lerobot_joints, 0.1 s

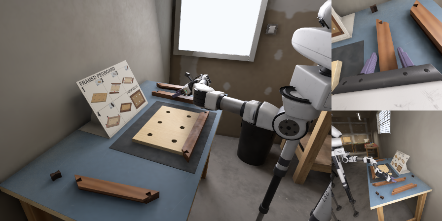R joints 30 87 98 70 147 80 -93, 680 -621 836, 79 -24 -57, -29 -96 0, 58. Torso joints 561. Base. Camera 617 671 1407, 9 -88 -48, -99 -12 3
{"j1.pos": 30.2, "j2.pos": 86.6, "j3.pos": 97.5, "j4.pos": 69.8, "j5.pos": 146.7, "j6.pos": 79.8, "j7.pos": -93.3, "grip.pos": 53, "t1.pos": 561.0, "forward.pos": 0.0, "left.pos": 0.0, "turn_left.pos": 0.0}

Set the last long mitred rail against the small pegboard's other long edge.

{"j1.pos": 30.1, "j2.pos": 86.6, "j3.pos": 97.5, "j4.pos": 69.8, "j5.pos": 146.7, "j6.pos": 79.8, "j7.pos": -93.2, "grip.pos": 23, "t1.pos": 561.0, "forward.pos": 0.0, "left.pos": -0.1, "turn_left.pos": 0.0}
